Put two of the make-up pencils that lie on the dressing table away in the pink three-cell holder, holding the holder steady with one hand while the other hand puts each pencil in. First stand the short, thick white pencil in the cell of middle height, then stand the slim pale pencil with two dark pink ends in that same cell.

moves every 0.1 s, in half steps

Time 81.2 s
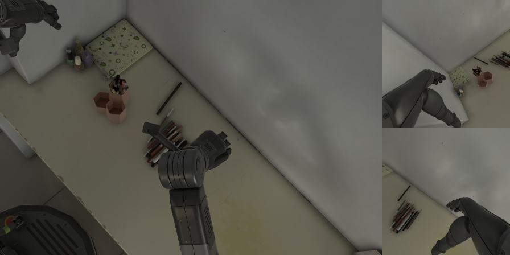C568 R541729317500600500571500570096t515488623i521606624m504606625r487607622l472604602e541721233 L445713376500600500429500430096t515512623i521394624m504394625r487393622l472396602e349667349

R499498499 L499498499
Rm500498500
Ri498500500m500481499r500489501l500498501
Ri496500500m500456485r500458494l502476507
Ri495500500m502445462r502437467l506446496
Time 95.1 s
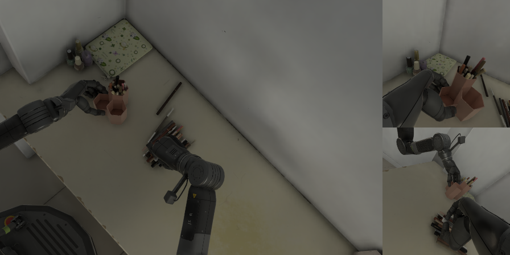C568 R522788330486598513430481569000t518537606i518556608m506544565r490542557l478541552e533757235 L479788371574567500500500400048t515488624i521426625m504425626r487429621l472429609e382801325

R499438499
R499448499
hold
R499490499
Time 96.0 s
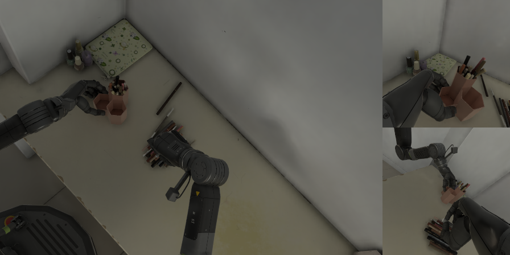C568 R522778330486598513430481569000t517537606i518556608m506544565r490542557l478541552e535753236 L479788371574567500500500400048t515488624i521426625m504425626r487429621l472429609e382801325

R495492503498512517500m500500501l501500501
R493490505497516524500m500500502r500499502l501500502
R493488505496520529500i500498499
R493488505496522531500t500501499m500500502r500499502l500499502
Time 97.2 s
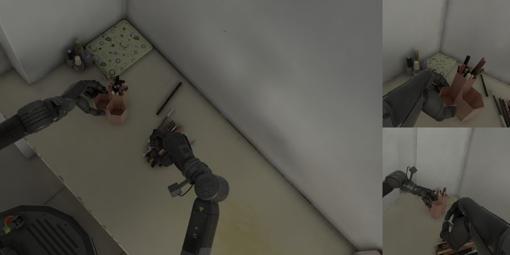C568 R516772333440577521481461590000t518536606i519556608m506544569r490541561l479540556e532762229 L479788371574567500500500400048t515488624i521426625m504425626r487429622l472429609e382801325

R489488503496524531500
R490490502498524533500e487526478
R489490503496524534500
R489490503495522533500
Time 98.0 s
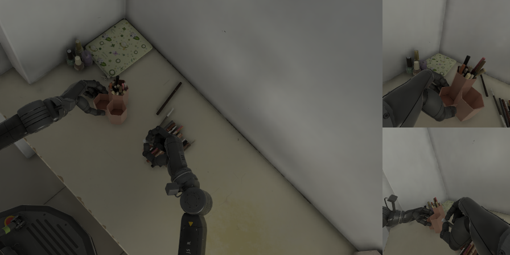C568 R511767336421548539527469591000t518536606i519556608m506544569r490541561l479540556e534758217 L479788371574567500500500400048t515488624i521426625m504425626r487429622l472429609e382801325

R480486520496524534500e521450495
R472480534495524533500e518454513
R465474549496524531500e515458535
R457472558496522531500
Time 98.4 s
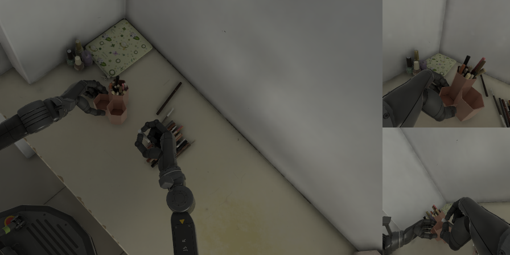C568 R506763342420529553549482585000t518536606i519556608m506544569r490541561l479540556e538749219 L479788371574567500500500400048t515488624i521426625m504425626r487429622l472429609e382801325

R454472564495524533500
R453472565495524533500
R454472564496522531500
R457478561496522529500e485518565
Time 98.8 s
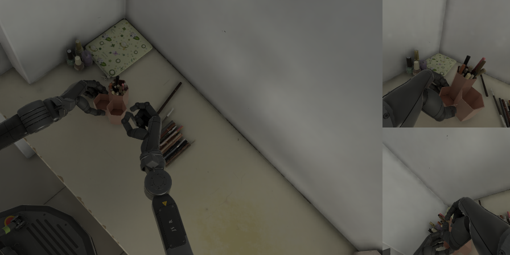C568 R497757355424513564564498577000t518537606i519555607m506544569r490541561l479540556e538747231 L479788371574567500500500400048t515488624i521426625m504425626r487429622l472429609e382801324

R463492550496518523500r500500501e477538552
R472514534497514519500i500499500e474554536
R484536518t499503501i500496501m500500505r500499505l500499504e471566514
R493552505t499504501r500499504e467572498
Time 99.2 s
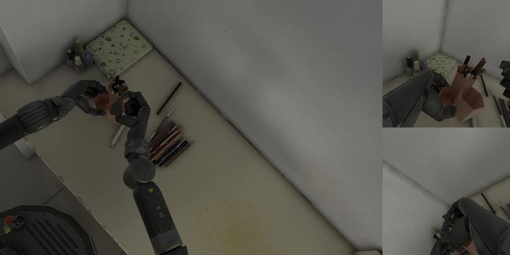C568 R492759363430505571571508570000t518539606i519554608m506544570r490541563l479539557e533756239 L479788371574567500500500400048t515488624i521426625m504425626r487429622l472429609e382801325

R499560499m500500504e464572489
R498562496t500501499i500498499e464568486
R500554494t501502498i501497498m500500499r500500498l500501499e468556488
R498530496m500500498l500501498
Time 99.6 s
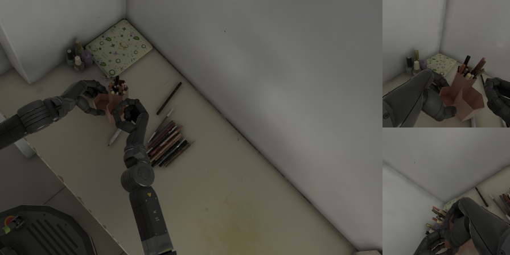C568 R492771363430505571571508570000t517540606i519552608m507544574r490540565l479539559e527769236 L479788371574567500500500400048t515488624i521426625m504425626r487429622l472429609e382801325

Rm500500497r500500497l500500498
Rr500501498l501500498
hold
R501496493501498496500t500500499i500500499
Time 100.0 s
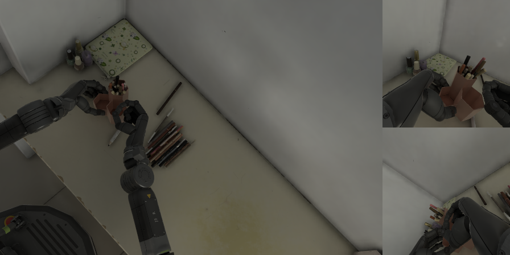C568 R492772363430505571571508570000t518540606i520552608m507544571r490541562l479540557e526770236 L479788371574567500500500400048t515488624i521426625m504425626r487429622l472429609e382801325

R502496486502494491500t500495501i499505500m500500502r500500502l500500502
R504494474503488484500t500493500i499509500m500500503
R504492466504484477500t500493501i499509500r500500502
R508490458505480470500t500496500m500500502r500500502l500500501
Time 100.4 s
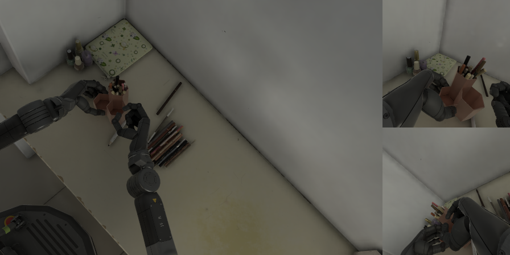C568 R492772358425512565565498576004t518533607i518561608m507544573r490541565l479540559e529766233 L479788371574567500500500400048t515488624i521426625m504425626r487429622l472429609e382801325

R506490457508478467500
R506492463508478467500
R503496470508476467500
R499498480507476466500
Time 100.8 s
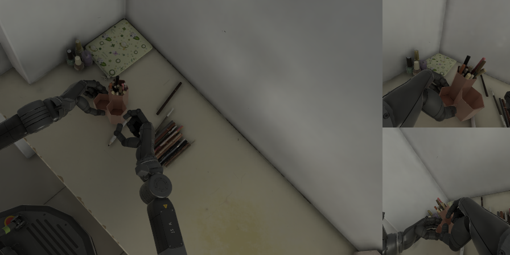C568 R494771350420527554550480584005t518533606i518562608m507544574r490541566l479539559e535757229 L479788371574567500500500400048t515488624i521426625m504425626r487429622l472429609e382801325

R497502489507478466500
R494504495507478466500
R496506496508478467500
R496506496508476467500
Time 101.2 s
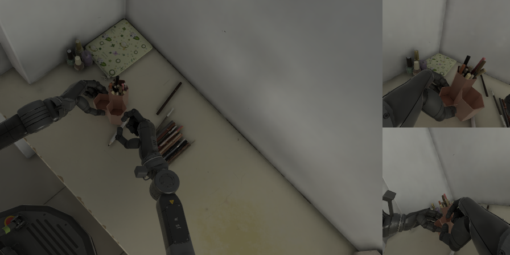C568 R493773349421543544531466589005t518533606i518562608m507544574r490541566l479539559e537750231 L479788371574567500500500400048t515488624i521426625m504425626r487429622l472429609e382801325

R494506495505478467500
R494504495507478466500
R496504496507478466500
R493506496507476466500
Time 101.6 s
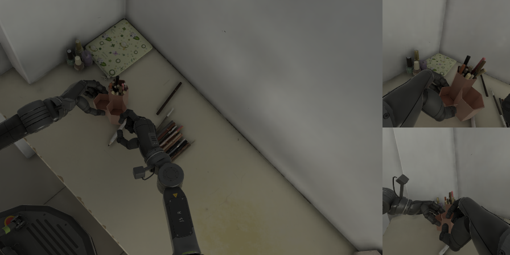C568 R492776348426558535508457590005t518533606i518562608m507544574r490541566l479539559e538744235 L479788371574567500500500400048t515488624i521426625m504425626r487429622l472429609e382801325

R493506496507478466500
R491506495508478467500
R494506495508478467500
R494506495505478467500
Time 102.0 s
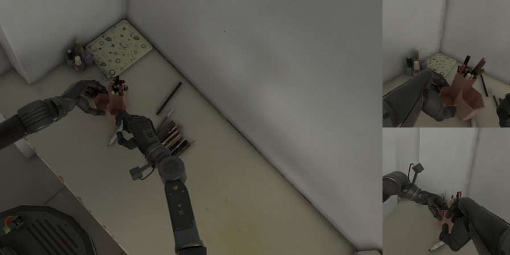C568 R492778347435571528487453587005t518533606i518562608m507544574r490541566l479539559e539739238 L479788371574567500500500400048t515488624i521426625m504425626r487429622l472429609e382801325

R491506495507478466500e500478518
R491506495507478466500
R493506493508478467500
R493506493508478467500
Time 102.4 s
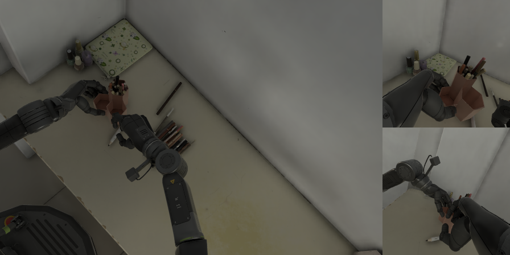C568 R491780346451584523460455580005t518533606i518562608m507544574r490541566l479539559e538735242 L479788371574567500500500400048t515488624i521426625m504425626r487429622l472429609e382801325

R490508494507476466500
R490506494507476466500
R490506494507478466500
R491506492508478467500
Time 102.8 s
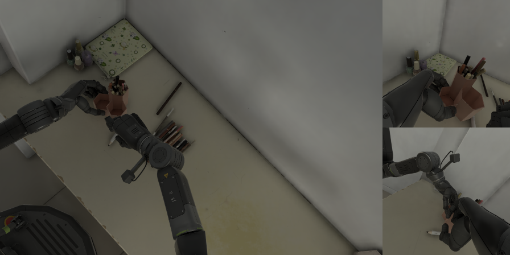C568 R490782344469593521439463570005t518533606i518562608m507544574r490541566l479539559e538729246 L479788371574567500500500400048t515488624i521426625m504425626r487429622l472429609e382801325

R493508493507478468500
R493510493505478467500
R490508494507478466500
R491508492508478467500
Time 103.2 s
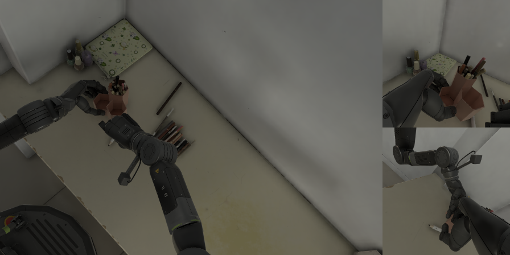C568 R489785343487597522422476558005t518533606i518562608m507544574r490541566l479539559e537723249 L479788371574567500500500400048t515488624i521426625m504425626r487429622l472429609e382801325

R493512493507480471500
R494520497503486479500
R496526499502490486500
R496528502502494491500
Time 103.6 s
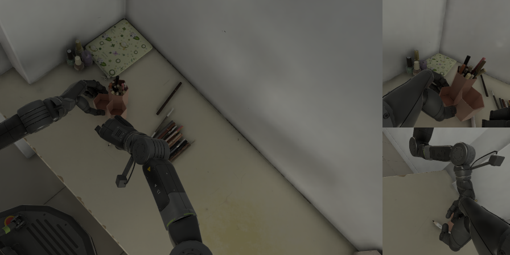C568 R489789343498597524414485549005t518533606i518562608m507544574r490541566l479539559e535720252 L479788371574567500500500400048t515488624i521426625m504425626r487429622l472429609e382801325

R499526501
R499516501
R500508500
hold
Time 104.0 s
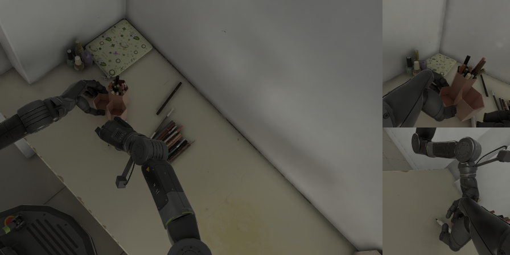C568 R489793344499597525414486549005t518533606i518562608m507544574r490541566l479539559e535722253 L479788371574567500500500400048t515488624i521426625m504425626r487429622l472429609e382801325

R499498499
hold
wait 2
R499502501500500494500
R497508503498502487500
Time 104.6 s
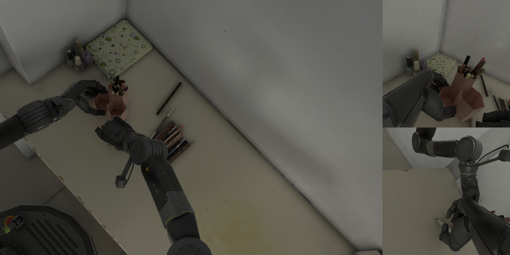C568 R489793344501597525414488549005t518533606i518562608m507544574r490541566l479539559e535722254 L479788371574567500500500400048t515488624i521426625m504425626r487429622l472429609e382801325

R496516504499502483500
R496520504499500483500
R497520503
R500516500500500494500
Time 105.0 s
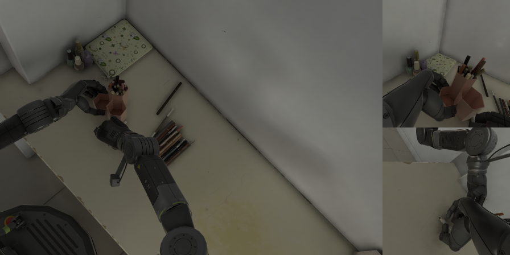C568 R489797345509597524413496549005t518533606i518562608m507544574r490541566l479539559e532718259 L479788371574567500500500400048t515488624i521426625m504425626r487429622l472429609e382801325

R500512497
R499506499
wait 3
R500500497
hold
hold
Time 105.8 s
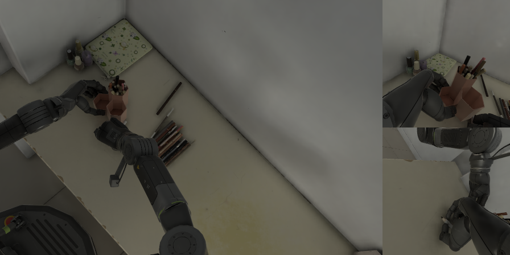C568 R489799345510597524413497550005t518533606i518562608m507544574r490541566l479539559e532718259 L479788371574567500500500400048t515488624i521426625m504425626r487429622l472429609e382801325

Rt500505500i500495500
hold
Ri500495500
Ri501495500
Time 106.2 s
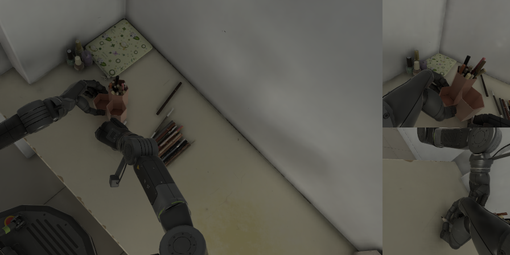C568 R489799345510597524413497550000t518537606i518558608m507544574r490541566l479539559e532718259 L479788371574567500500500400048t515488624i521426625m504425626r487429622l472429609e382801325

Rt500498499i500499499m500500499
Rt500499499i500498499m500500497r500500497l500500498
Ri500499499
R500494500t500503499i500498500m500500497r500500497l501500497
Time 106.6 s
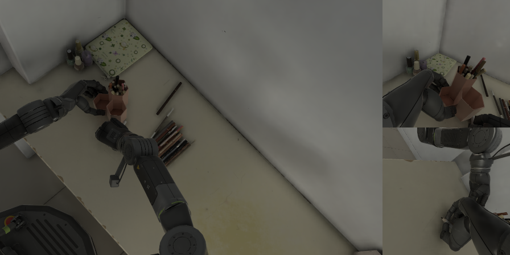C568 R489799345510597524413497550000t517535606i519557607m507544572r490541564l478540558e532718259 L479788371574567500500500400048t515488624i521426625m504425626r487429622l472429609e382801325

R499488499m500500497r500500497
R500480497m500500497l500501498
R498472493m500500497r500501498l500501498
R501464490
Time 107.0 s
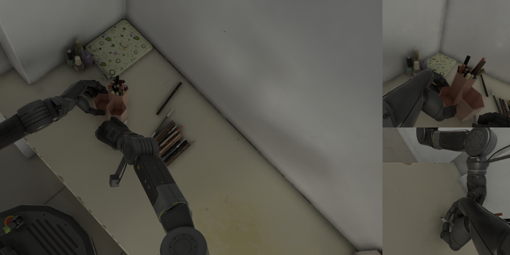C568 R489796344510597524413497550000t517536606i518557608m507544568r490541561l479540555e532716258 L479788371574567500500500400048t515488624i521426625m504425626r487429622l472429609e382801325

R501456484
R503450479
R506444473
R510442471
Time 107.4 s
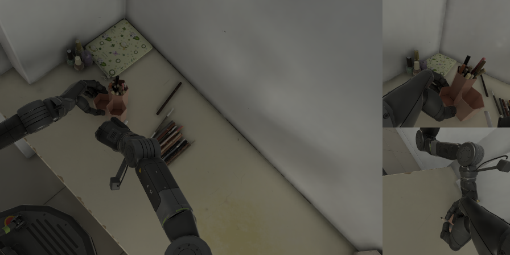C568 R490785340510597524413497550000t517536606i518557608m507544567r490541560l479541554e534710254 L479788371574567500500500400048t515488624i521426625m504425626r487429622l472429609e382801325

R509454475
R505474486
R500492494
hold
hold
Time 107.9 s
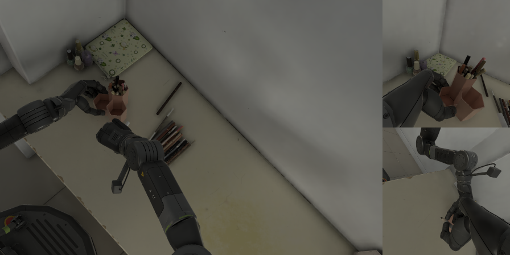C568 R491781338510597524413497550000t517536606i518557608m507544567r490541560l479541554e535706250 L479788371574567500500500400048t515488624i521426625m504425626r487429622l472429609e382801325

hold
R501494501500504506500t501501500i501497499m500500501
R503490505499508510500
R509484511499514516500
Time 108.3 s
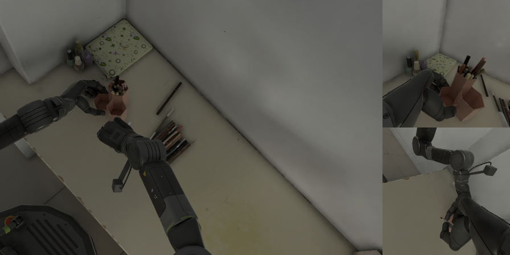C568 R491780339507597523415493553000t518536606i519556608m507544568r490541560l479541554e535707249 L479788371574567500500500400048t515488624i521426625m504425626r487429622l472429609e382801325

R511480515500518521500
R514476518499522528500
R515474519499524531500
R517472520499526531500
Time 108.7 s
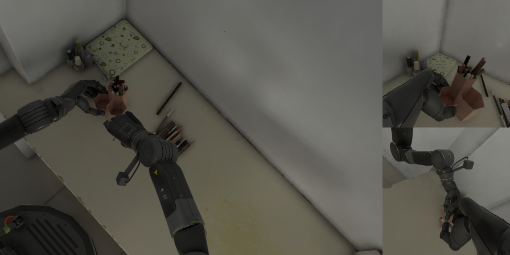C568 R493776342491597522427479565000t518536606i519556608m507544568r490541560l479541554e537712247 L479788371574567500500500400048t515488624i521426625m504425626r487429622l472429609e382801325

R515472519499526531500
R514474520499526531500
R515474519499526531500
R515474519499526531500
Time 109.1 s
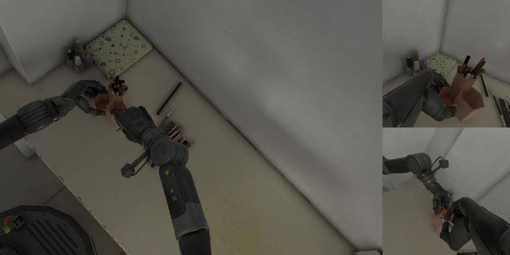C568 R496770347475594524446466577000t518536606i519556608m507544568r490541560l479541554e538716244 L479788371574567500500500400048t515488624i521426625m504425626r487429622l472429609e382801325

R515474519500526530500
R514474520499526528500
R512474519497526530500
R514474518499526531500
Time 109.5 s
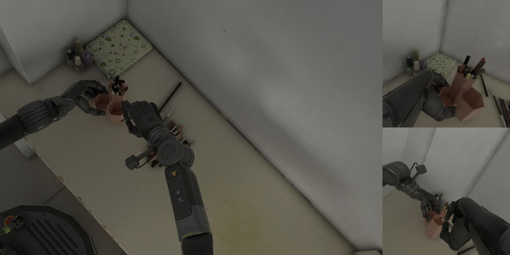C568 R498765351461587528468458585000t518536606i519556608m507544568r490541560l479541554e539718243 L479788371574567500500500400048t515488624i521426625m504425626r487429622l472429609e382801325

R515476519499526531500
R515476519499526531500
R512476519499526531500
R509478514499526531500
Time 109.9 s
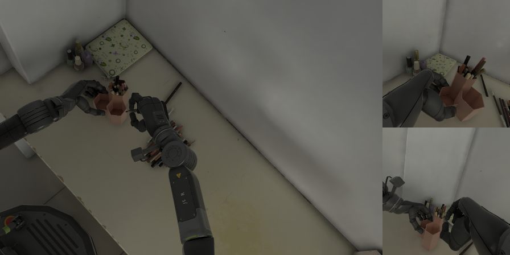C568 R501761355448578535494455589000t518536606i519556608m507544568r490541560l479541554e539721242 L479788371574567500500500400048t515488624i521426625m504425626r487429622l472429609e382801325

R505482510499526531500
R500488506499526531500
R497492503499526531500
R494496500499524531500
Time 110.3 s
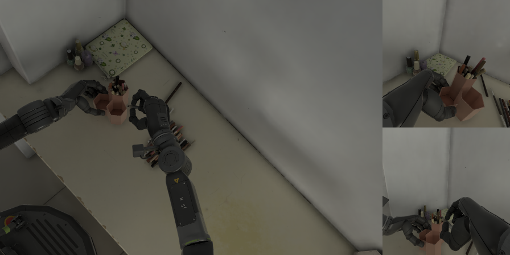C568 R501758357441568543516457589000t518536606i519556608m507544568r490541560l479541554e540722240 L479788371574567500500500400048t515488624i521426625m504425626r487429622l472429609e382801325

R492496500499526531500
R493496502499526531500
R494496500499526531500
R493496499499526531500e501524490
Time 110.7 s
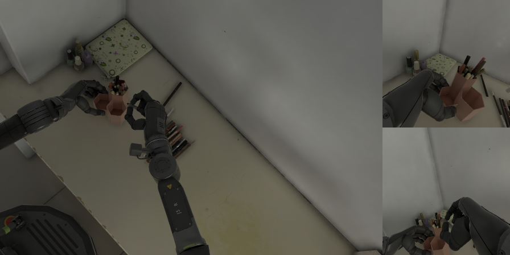C568 R500757358435553555543466584000t518536606i519556608m507544568r490541560l479541554e540725238 L479788371574567500500500400048t515488624i521426625m504425626r487429622l472429609e382801325

R491494498497526530500
R490496499497526530500e498538493
R492496500499524531500e497550495
R492498500499526531500
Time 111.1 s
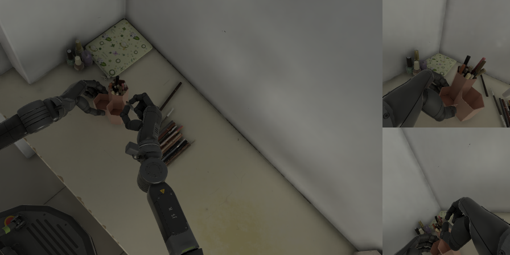C568 R498756358436540565563479575000t518536606i519556608m507544568r490541560l479541554e540732236 L479788371574567500500500400048t515488624i521426625m504425626r487429622l472429609e382801324

R492494500499526531500e493554499
R489494501499526531500
R489496501499524531500e485566502
R490496502500524530500e481570507
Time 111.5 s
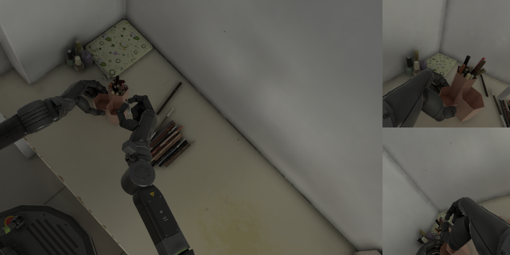C568 R497755359441528576578495563000t518536606i519556608m507544568r490541560l479541554e538743236 L479788371574567500500500400048t515488624i521426625m504425626r487429622l472429609e382801325

R489498503500524527500e477568511
R486500509500520521500e476558518
R483502517499512516500e475546526
R484506521499506510500
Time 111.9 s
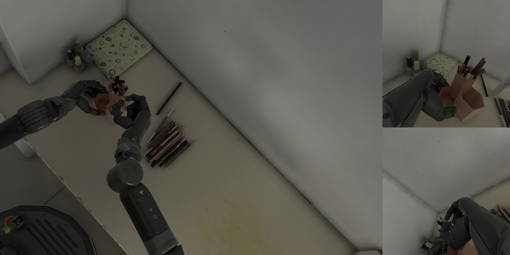C568 R495756361447521582584506553000t518536606i519556608m507544568r490541560l479541554e534754239 L479788371574567500500500400048t515488624i521426625m504425626r487429622l472429609e382801325

R487506521
R491504513500502500500
hold
hold
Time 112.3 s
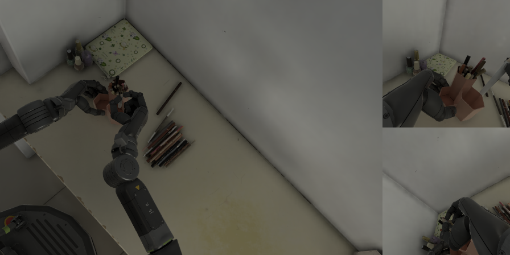C568 R493757364448521583585507552000t518536606i519556608m507544568r490541560l479541554e532757242 L479788371574567500500500400048t515488624i521426625m504425626r487429622l472429609e382801325

hold
R496504499
R493514499
R492530500e484532497
R492542500e477548493
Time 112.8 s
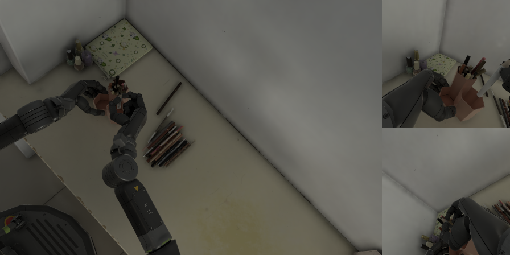C568 R492760364448521583585507552000t518536606i519556608m507544568r490541560l479541554e530760242 L479788371574567500500500400048t515488624i521426625m504425626r487429622l472429609e382801325

R493552499e474552490
R496556499
R499552499
R499542499
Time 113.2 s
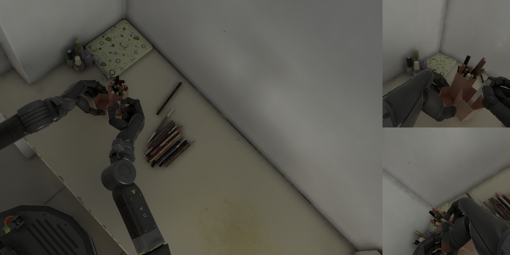C568 R492771364448521583585507552000t518536606i519556608m507544568r490541560l479541554e525769240 L479788371574567500500500400048t515488624i521426625m504425626r487429622l472429609e382801325

R499530499
R499518499
hold
hold
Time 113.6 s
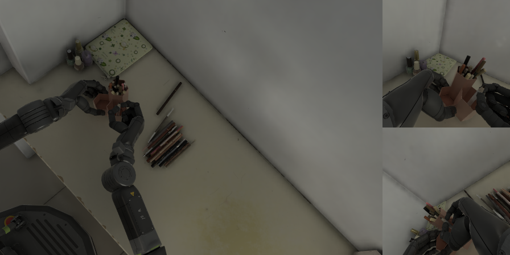C568 R492775364448521583585507552000t518536606i519556608m507544568r490541560l479541554e523772239 L479788371574567500500500400048t515488624i521426625m504425626r487429622l472429609e382801325

hold
R503504497
R507508495
R508512497
